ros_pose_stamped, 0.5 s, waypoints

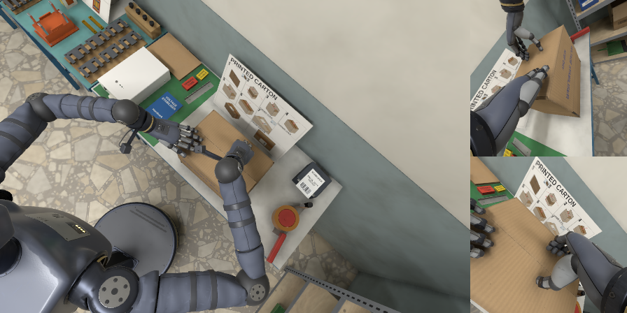R 553 -286 1109, -1 0 -100, 100 -1 -1, 62, tips 15 9 124, 21 85 126, 4 85 126, -12 86 121, -28 88 109. L 484 -77 1080, 3 -8 -100, -34 94 -8, 27, tips 56 -104 74, 27 -144 97, 5 -149 107, -18 -145 98, -40 -124 83. Base. Camera 284 -319 1969, 30 3 -95, 49 -86 13
right_pose: {position: {x: 0.5528, y: -0.2859, z: 1.1088}, orientation: {x: -0.710, y: -0.704, z: 0.003, w: 0.006}}
right_gripper: {position: 0.0617}
right_thumb: {thumb_x: 0.0152, thumb_y: 0.0085, thumb_z: 0.1243}
right_index: {index_x: 0.0209, index_y: 0.0854, index_z: 0.1260}
right_middle: {middle_x: 0.0040, middle_y: 0.0850, middle_z: 0.1255}
right_ring: {ring_x: -0.0124, ring_y: 0.0858, ring_z: 0.1214}
right_little: {little_x: -0.0277, little_y: 0.0880, little_z: 0.1093}
left_pose: {position: {x: 0.4845, y: -0.0774, z: 1.0805}, orientation: {x: -0.172, y: 0.984, z: -0.040, w: 0.008}}
left_gripper: {position: 0.0273}
left_thumb: {thumb_x: 0.0557, thumb_y: -0.1040, thumb_z: 0.0743}
left_index: {index_x: 0.0269, index_y: -0.1437, index_z: 0.0971}
left_middle: {middle_x: 0.0055, middle_y: -0.1488, middle_z: 0.1071}
left_ring: {ring_x: -0.0178, ring_y: -0.1445, ring_z: 0.0977}
left_little: {little_x: -0.0401, little_y: -0.1238, little_z: 0.0832}
base: {forward: 0.0000, left: 0.0000, turn_left: 0.000}

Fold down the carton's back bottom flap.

right_pose: {position: {x: 0.5528, y: -0.2871, z: 1.0984}, orientation: {x: -0.710, y: -0.704, z: 0.012, w: 0.013}}
right_gripper: {position: 0.0642}
right_thumb: {thumb_x: 0.0154, thumb_y: 0.0080, thumb_z: 0.1239}
right_index: {index_x: 0.0209, index_y: 0.0868, index_z: 0.1249}
right_middle: {middle_x: 0.0040, middle_y: 0.0890, middle_z: 0.1265}
right_little: {little_x: -0.0279, little_y: 0.0875, little_z: 0.1088}
left_pose: {position: {x: 0.5025, y: -0.0854, z: 1.0784}, orientation: {x: -0.180, y: 0.981, z: -0.066, w: 0.014}}
left_gripper: {position: 0.0254}
left_thumb: {thumb_x: 0.0550, thumb_y: -0.1041, thumb_z: 0.0746}
left_index: {index_x: 0.0269, index_y: -0.1437, index_z: 0.0960}
left_middle: {middle_x: 0.0054, middle_y: -0.1472, middle_z: 0.1085}
left_ring: {ring_x: -0.0181, ring_y: -0.1449, ring_z: 0.0974}
left_little: {little_x: -0.0396, little_y: -0.1229, little_z: 0.0844}
base: {forward: 0.0000, left: 0.0000, turn_left: -0.001}
